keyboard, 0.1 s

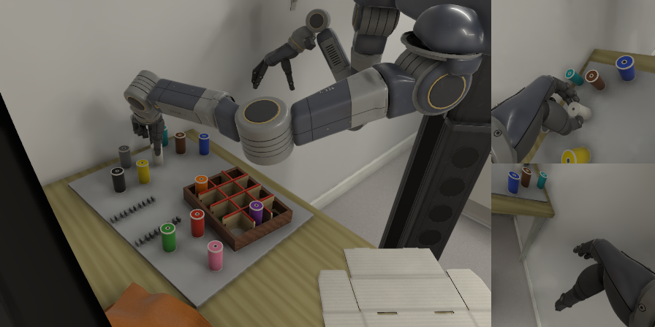R 115 516 1184, 0 100 0, -100 0 5, 96, tips 15 -12 123, 21 106 124, 4 106 125, -13 107 122, -28 104 102. L -205 564 873, 0 100 0, 25 0 -97, 27, tips 15 -25 124, 24 -66 125, 6 -67 125, -10 -40 66, -21 -39 60. Base. Camera 627, 3 57 82, 100 -5 0

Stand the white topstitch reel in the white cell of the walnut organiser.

L> a1 x5 thumb 0 3 0 index 0 1 0 middle 0 1 0
